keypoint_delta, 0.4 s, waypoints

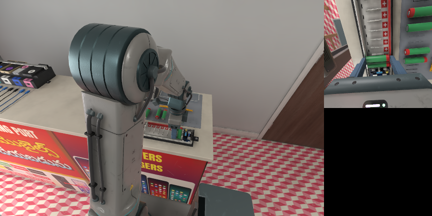R 59 546 452, 0 100 0, 22 0 98, 64. Base. Head -77 42. Camera 584, 0 67 74, 100 0 0

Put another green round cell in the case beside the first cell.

R500509500503499514497500486 B500500500 E500500
